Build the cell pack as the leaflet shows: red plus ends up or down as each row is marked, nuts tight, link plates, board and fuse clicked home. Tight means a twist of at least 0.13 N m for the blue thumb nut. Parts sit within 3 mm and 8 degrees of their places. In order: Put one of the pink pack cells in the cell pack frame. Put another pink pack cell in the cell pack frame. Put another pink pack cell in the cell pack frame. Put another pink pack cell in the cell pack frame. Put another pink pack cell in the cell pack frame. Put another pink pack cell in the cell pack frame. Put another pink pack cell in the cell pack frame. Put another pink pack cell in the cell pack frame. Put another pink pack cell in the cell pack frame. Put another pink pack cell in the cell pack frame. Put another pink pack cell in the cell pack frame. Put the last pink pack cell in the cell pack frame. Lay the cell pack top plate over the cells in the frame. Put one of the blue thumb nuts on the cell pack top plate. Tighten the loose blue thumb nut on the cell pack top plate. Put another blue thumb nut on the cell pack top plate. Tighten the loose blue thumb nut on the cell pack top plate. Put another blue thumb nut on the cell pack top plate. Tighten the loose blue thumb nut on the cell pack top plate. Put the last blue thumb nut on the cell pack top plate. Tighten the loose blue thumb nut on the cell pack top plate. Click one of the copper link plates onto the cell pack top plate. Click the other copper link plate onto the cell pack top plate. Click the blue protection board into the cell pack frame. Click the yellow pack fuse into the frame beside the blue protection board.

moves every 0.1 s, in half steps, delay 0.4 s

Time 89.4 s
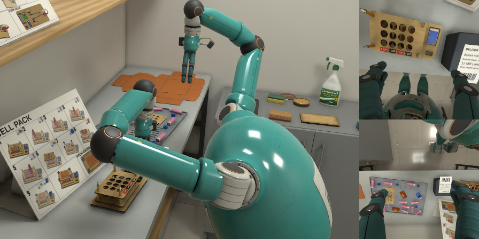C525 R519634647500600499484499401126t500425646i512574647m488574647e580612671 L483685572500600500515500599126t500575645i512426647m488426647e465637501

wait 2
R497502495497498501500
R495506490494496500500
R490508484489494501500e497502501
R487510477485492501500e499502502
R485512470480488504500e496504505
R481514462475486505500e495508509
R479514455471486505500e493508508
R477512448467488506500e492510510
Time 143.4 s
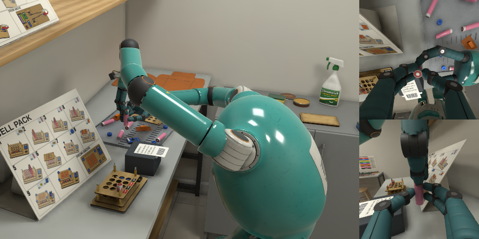C525 R462682640450500413413500550013t500485645i512515647m488515646e553689732 L462671638496600493552508585009t500513646i512489647m488486647e481626571

hold
hold
hold
Rt500499500
hold
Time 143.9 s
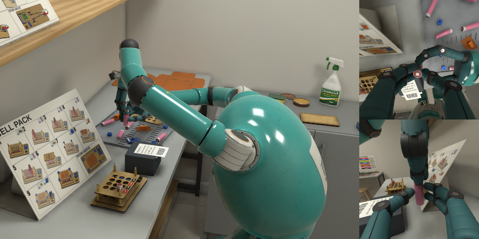C525 R462682640450500413413500550019t500482645i512518647m488518647e553689732 L462671638496600493552508585008t500513645i512489647m488486647e481626571

hold
R503500505 L497498495
R505500510 L495498490
R506500519503500499500e515510501 L492498479
R505502529506500496500e518506502 L490498465
R497504543514500490500e515478511 L489496444
R486506556522500484500e506444519 L491496425
R475508565530500478500e494416519 L495498406
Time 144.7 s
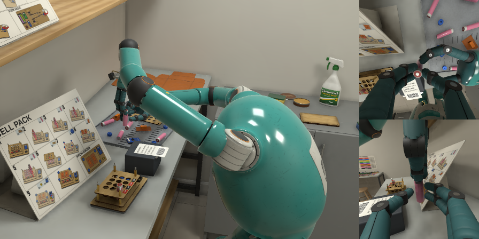C525 R463682642450500413413500550022t500480645i512519647m488519647e554689733 L461671637496600493552508585008t500513645i512489647m488486647e481626570

R463510574538502473500e481404513 L500498391
R457510581543502470500e468414502 L502498383
R456510584546504469500e454436491 L504500384t500491496i500506497m500509496e507500387
R453508586547506467500e445450482 L504500384498500499500t500490496i500507497m500510496e519496390
R454512584547506467500e437458475 L503500381t500489495
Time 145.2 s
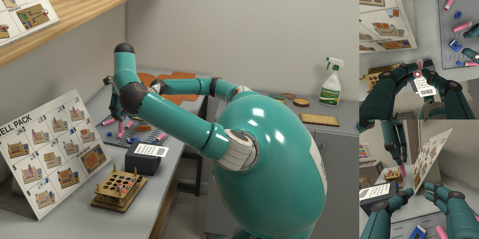C525 R460684656452524416414503550022t500480645i512519647m488519647e556679736 L459670617496600494552508585008t500513645i512489647m488486647e477625552

R454514582546506469500 L503500381i500505498
R454514578546506469500 L502498383m500510496
R455516574548506469500 L504500385t500492497i500504499m500509497
R458518564547504471500 L503500387t500490496i500505498m500510496
R468526546547506471500 L504506404t500493497i500503499m500508497
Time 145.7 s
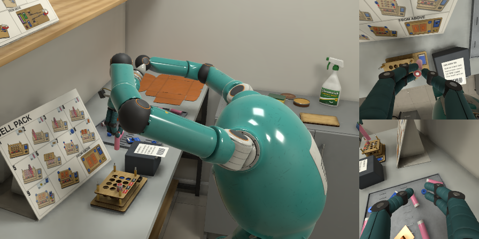C525 R448688680464568437417507555022t500480645i512519647m488519647e543663733 L460671585496600494552508585007t500512645i512490646m488486647e480625521

R476534530549506472500e436470439 L503514427
R485536514544506474500e446476445 L500524454
R491534501538504481500 L500530475
R495530496528502486500 L501534490
R497518497518502491500 L501534498
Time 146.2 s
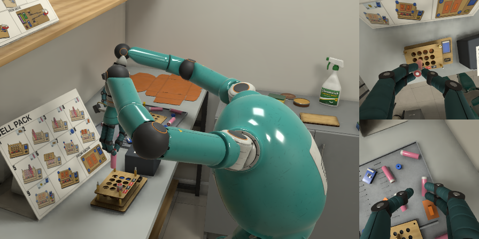C525 R439694698485595474422505562022t500480645i512519647m488519647e522655720 L461672557496600493552508585007t500513645i512490646m488486647e492630496

L500534500
R501504498503500499500 L500528500
L501520503
L500512500
hold
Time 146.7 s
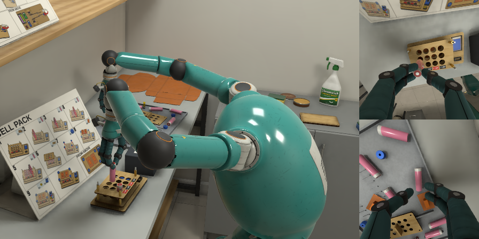C525 R438701700500600500424500565022t500480645i512519647m488519647e512652709 L461680552496600493552508585007t500513645i512490646m488486647e496633490

hold
hold
R500508500 L499502502
R500520500 L499506502
R500532500 L499510502499500497500
R500538500 L500512500
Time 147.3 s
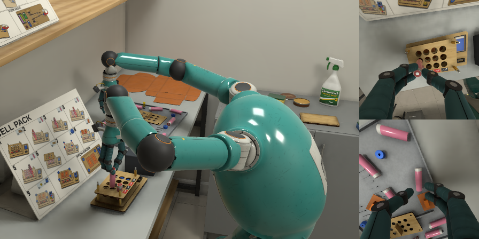C525 R438701700500600500424500565022t500480645i512519647m488519647e511652708 L461684551496600493552508585007t500513645i512490646m488486647e496635489

R498538499 L500514500
R500534500 L500514500498500499500
R500524500 L500512500e499496504
R500516500 L500508500
hold
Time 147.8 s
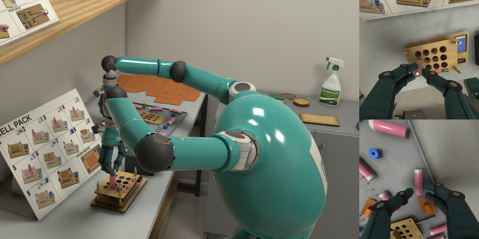C525 R438707700500600500424500565022t500480645i512519647m488519647e512655709 L461686552497600493552508585007t500513645i512490646m488486647e495635489

hold
R500502500t500504500i500495500m500496500 L498508499
R500502500500502500500m500495500 L498518499
Rt500505500i500495500m500495500 L500528500
Rt500505500i500494500m500495500 L500532500
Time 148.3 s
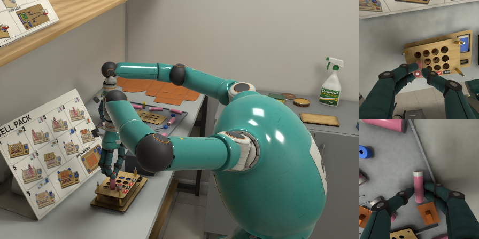C525 R438713700500600500424500565022t500480645i512519647m488519647e512658710 L461689552498600492552508585007t500513645i512490646m488486647e495635490

Rt500502499i500498499m500498499 L500524500
Rt500506497i500495498m500495498 L498516499
Rt500510496i500493497m500493497
Rt500512496i500492497m500492497 L500502500
Rt500511496
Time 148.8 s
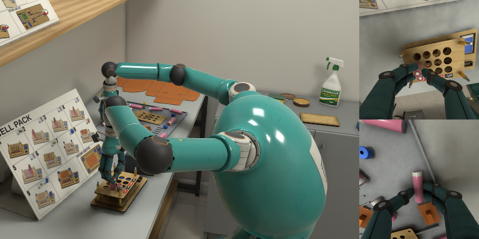C525 R438713700500600500425500566016t500482646i512515647m488515647e512658710 L461694552498600492552508585007t500513645i512490646m488486647e494637489

Ri500492497
Lt500495498i500502499m500506497
R499498502 Lt500498499i500501499m500502499
R499490502497500501500 Lt500501500i500499500m500499500
R500474500490498505500 Lt500502500i500498500m500498500
R503460499484496510500 L500496500t500503500i500496500m500497500
R508444490474496517500e534482536 L500488500t500504500i500495500m500496500
